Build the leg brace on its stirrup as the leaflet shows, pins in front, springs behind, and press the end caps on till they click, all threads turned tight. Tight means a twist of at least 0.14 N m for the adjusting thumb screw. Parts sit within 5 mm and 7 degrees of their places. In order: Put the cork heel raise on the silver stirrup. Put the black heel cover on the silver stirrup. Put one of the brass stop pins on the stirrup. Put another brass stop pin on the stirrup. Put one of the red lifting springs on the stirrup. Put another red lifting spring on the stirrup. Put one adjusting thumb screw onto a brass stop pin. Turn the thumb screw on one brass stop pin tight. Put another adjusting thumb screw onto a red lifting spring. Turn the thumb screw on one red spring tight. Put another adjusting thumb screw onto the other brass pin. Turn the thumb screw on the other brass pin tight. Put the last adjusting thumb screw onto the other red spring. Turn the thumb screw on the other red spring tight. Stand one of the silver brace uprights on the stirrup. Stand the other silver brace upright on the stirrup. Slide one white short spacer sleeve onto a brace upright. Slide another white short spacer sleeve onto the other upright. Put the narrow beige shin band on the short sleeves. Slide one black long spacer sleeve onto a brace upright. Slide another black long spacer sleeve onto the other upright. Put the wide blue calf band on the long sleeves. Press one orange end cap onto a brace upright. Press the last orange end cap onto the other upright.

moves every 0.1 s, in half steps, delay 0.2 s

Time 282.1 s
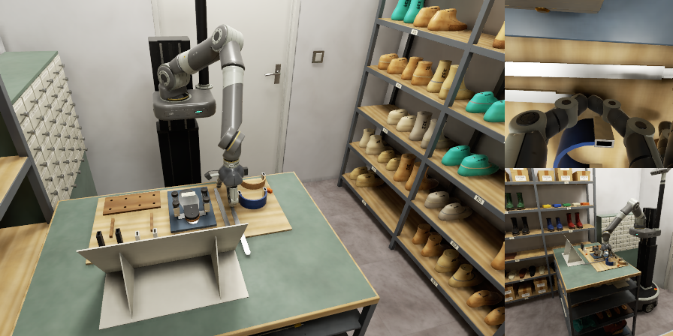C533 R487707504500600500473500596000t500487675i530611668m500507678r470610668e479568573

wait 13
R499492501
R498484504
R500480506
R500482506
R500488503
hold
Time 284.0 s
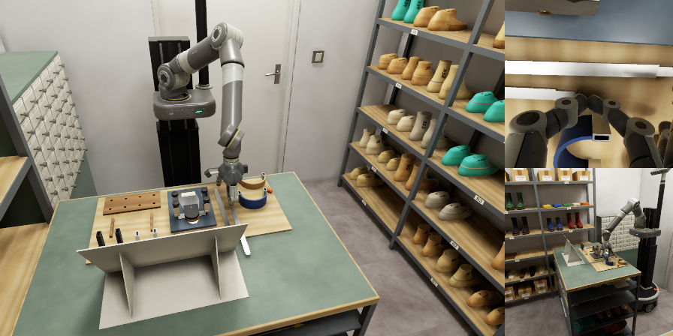C533 R487703504500600500473500596000t500487675i530611668m500507678r470610668e478565575

hold
hold
Rt500498502i500501499m500501501r500501499
Rt500482507i500504497m500521506r500505497
Rt500450509i500509493m500542509r500510493
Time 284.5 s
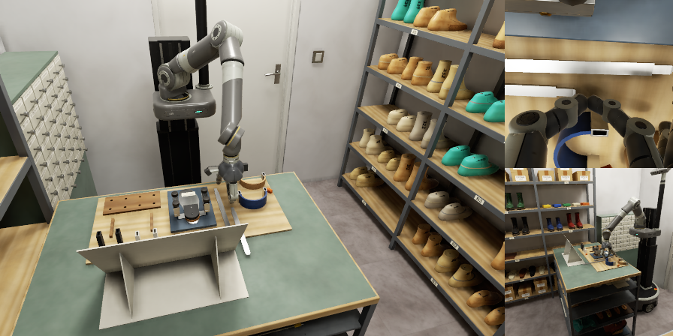C533 R487702505500600500473500596000t500486675i530611668m500507678r470610668e478564575

Rt500438504i500512490m500573501r500512491
Rt500438496i500511491m500558498r500508493
Rt500462493m500538494r500506495
Rt500477493m500521493
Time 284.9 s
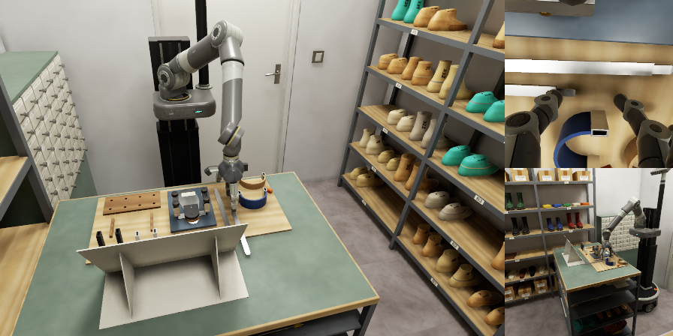C533 R487702505500600500473500596114t500432683i530622659m500569685r470622660e478564575

Rt500488496r500504496
Rm500508497r500503497
R497492497500498500500t500504498m500494499r500502498
R495480491500494500500t500510499m500488500
